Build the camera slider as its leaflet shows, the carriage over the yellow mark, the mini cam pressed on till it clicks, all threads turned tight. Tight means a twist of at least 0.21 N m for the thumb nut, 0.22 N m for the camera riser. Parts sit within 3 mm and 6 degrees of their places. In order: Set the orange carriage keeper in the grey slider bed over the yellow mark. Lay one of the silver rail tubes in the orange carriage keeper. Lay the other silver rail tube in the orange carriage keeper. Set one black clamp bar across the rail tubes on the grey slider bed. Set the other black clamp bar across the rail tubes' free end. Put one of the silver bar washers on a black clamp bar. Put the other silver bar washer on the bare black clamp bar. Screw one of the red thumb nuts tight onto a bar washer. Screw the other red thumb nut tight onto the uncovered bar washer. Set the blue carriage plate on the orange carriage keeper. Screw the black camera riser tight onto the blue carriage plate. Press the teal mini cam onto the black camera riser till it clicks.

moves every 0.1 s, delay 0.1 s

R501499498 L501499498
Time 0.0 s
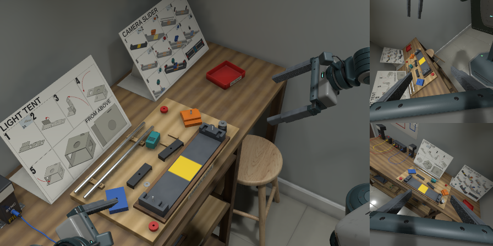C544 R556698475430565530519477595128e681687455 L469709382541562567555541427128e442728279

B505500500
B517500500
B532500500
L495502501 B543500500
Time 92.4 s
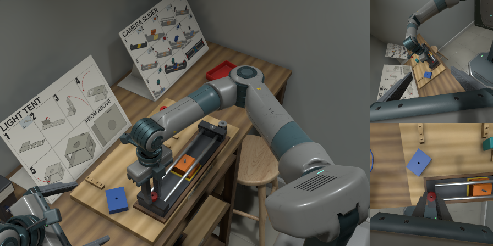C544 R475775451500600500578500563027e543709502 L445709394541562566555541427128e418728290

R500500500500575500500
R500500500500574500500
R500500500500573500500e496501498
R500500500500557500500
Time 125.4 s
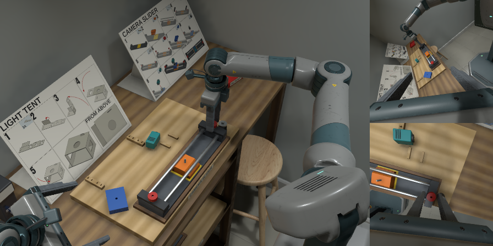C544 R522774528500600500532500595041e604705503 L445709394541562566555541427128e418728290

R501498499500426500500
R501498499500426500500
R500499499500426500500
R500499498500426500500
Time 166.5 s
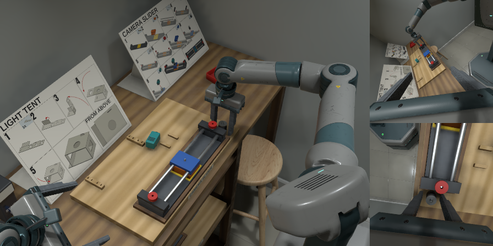C544 R532788535500600500415500552056e609706501 L445709394541562566555541427128e418728290

R501498499500500500465
hold
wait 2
R500491498
R500482498500498500500
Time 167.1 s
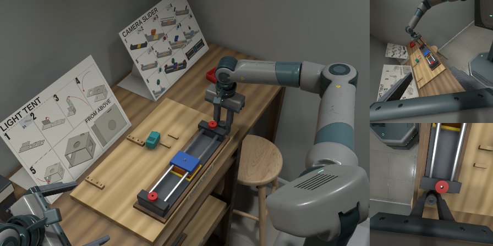C544 R532788536500600500415500552033e609706501 L445709394541562566555541427128e418728290

R499469497500491500500
R498458496500481500500
R495446492500471500500
R492438488500463500500
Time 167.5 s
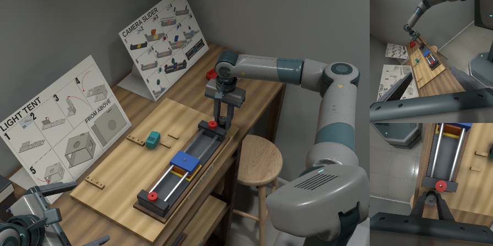C544 R532780535500600500411500545033e610705501 L445709394541562566555541427128e418728290

R488434481500458500500
R484435475500456499500
R479440468500455499500
R474445462500455499500
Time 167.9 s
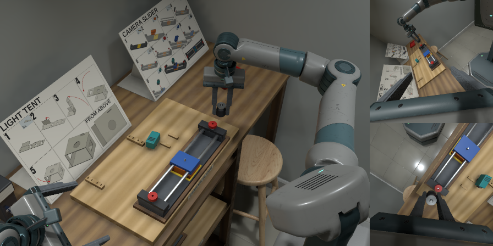C544 R528760530499600500400499502033e608703502 L445709394541562566555541427128e418728290

R469453456500455500500e467493508
R465461451499455500500e463492508
R463473447499456500500e460493508
R461485444499456499500e457497508
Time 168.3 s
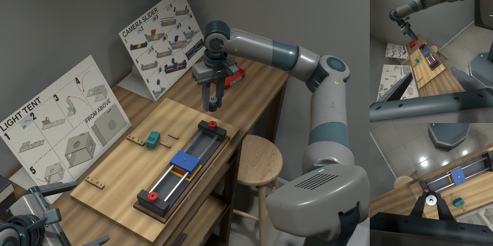C544 R519744517500600501412500453033e599701504 L445709394541562566555541427128e419728290

R461502444500456499500e459499506
R463517446500455500500e462504505
R468536453500455500500
R475546462499457501500
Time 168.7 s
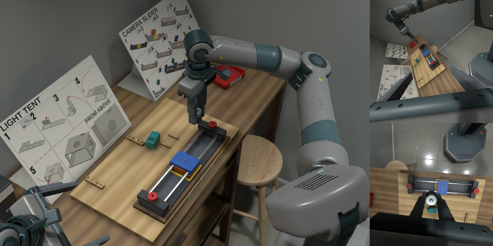C544 R506742500501600501446501416033e586700506 L445709394541562566555541427128e418728290

R484545475499465500500
R491535485499475501500
R496521493500486501500
R499511496
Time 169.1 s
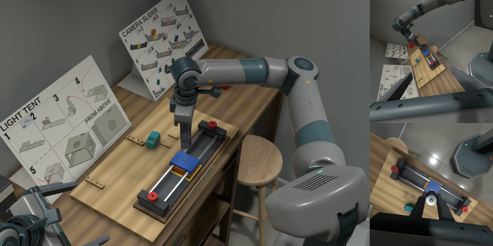C544 R499757490501600500486500401033e580705507 L445709394541562566555541427128e418728290

R500505498500498500500
hold
R500501499
hold
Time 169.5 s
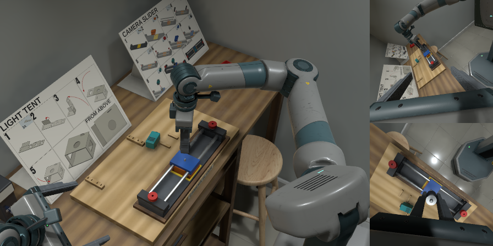C544 R498760489500600500492500400033e581706507 L445709394541562566555541427128e418728290

R501499499
hold
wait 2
R501502499
R501507499
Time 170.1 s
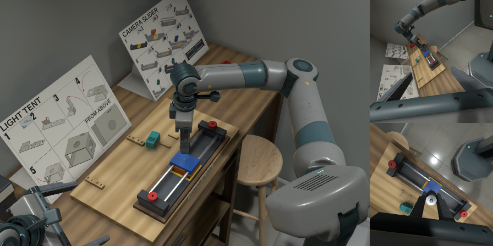C544 R499760489500600500492500400033e581706507 L445709394541562566555541427128e418728290

R501515499
R501521499
R501525499
R501525499
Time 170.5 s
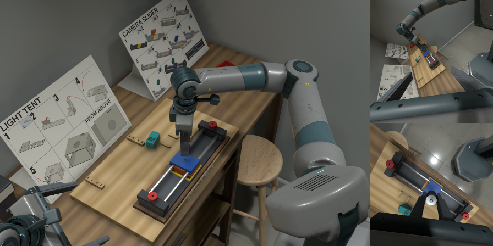C544 R499764489500600500492500400033e581708507 L445709394541562566555541427128e418728290

R501519499
R500511499
hold
hold
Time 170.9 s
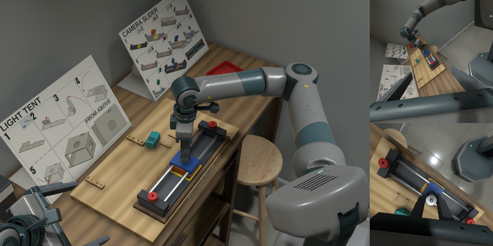C544 R499772489500600500492500400033e582710506 L445709394541562566555541427128e418728290

hold
R501499499
R501500499
R501502499
R501503498
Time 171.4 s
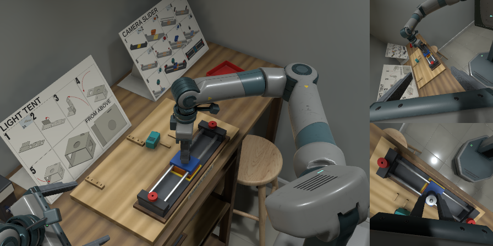C544 R499772490500600500492500400033e582710506 L445709394541562566555541427128e418728290

R500503498
R501502498501503500500
R501501498500523500500
R501501498500545500500e498500500
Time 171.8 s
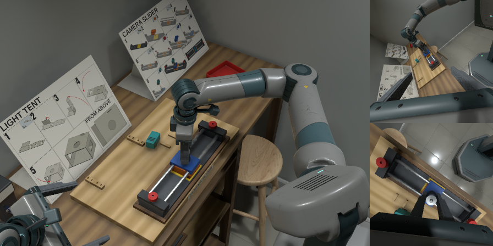C544 R499773489500600500490500400033e582710506 L445709394541562566555541427128e418728290

R501501498500563500500
R501501498500570500500
R501501498500573500500
R500501498500573500500
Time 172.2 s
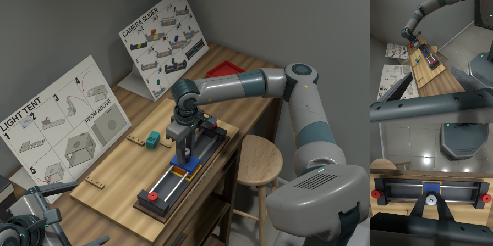C544 R499773489500600500430500428033e582710506 L445709394541562566555541427128e419728290

R500501498500573500500e499500501
R500501498500573501500
R500501499500574501500
R500501499500574500500
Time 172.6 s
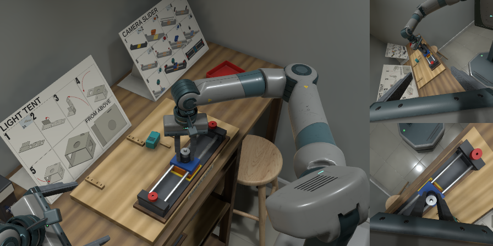C544 R499773489500600501400500502033e582710506 L446709394541562566555541427128e418728290

R500501499499574501500
R500501499500573501500
R500501499500573501500e500500500
R500501499500573500500
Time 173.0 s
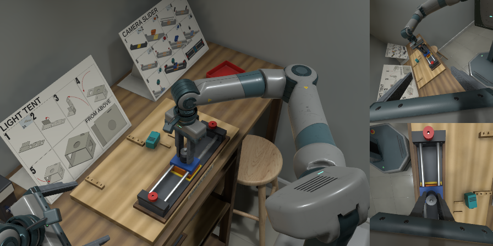C544 R499774489500600500434500575033e582711506 L445709394541562566555541427128e418728290

R500501499500574500500
R500501499500574500500
R501501499500574501500
R501501499500573500500e498500500
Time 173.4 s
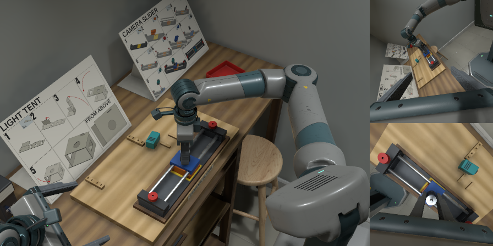C544 R498774489500600500511500599033e582711506 L445709394541562566555541427128e418728290

R501501499500573500500
R501501499500573500500
R501501499500574500500
R501501499500574500500
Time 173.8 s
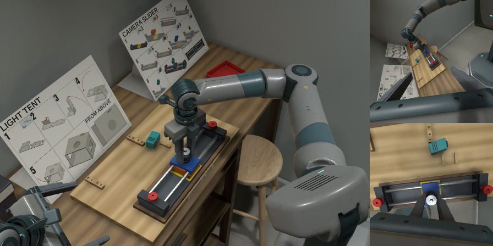C544 R499774489500600500581500559033e582711506 L445709394541562566555541427128e418728290

R501501499500574500500
R501501499500573500500e497500500
R501501499500573500500
R501501499500573500500
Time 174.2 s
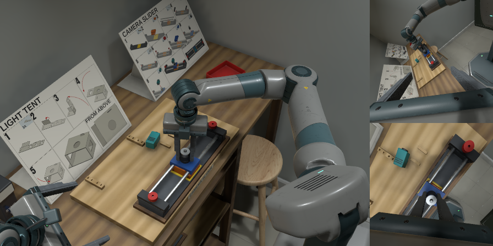C544 R499774489500600500598500481033e582712506 L445709394541562566555541427128e418728290

R501501499500573500500
R501501499500557500500
R501501499500535500500
hold
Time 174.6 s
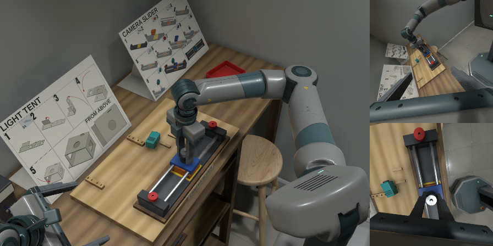C544 R499774489500600500559500419033e582712506 L445709394541562566555541427128e418728290

hold
hold
hold
R501501499500500500512
